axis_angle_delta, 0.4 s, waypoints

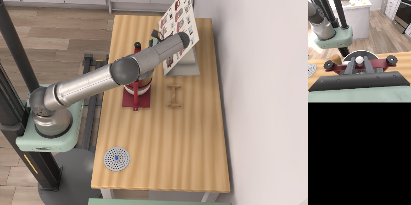R 397 282 236, -84 1 -54, 1 100 1, 25. Base. Camera 464 -736 1350, 1 57 -82, 100 2 3

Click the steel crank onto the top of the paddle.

position: 0.0 -0.1 -0.5; rotation: -0.88 -0.11 0.47 0.2; gripper: 0.0
base: 0.0 0.1 0.0
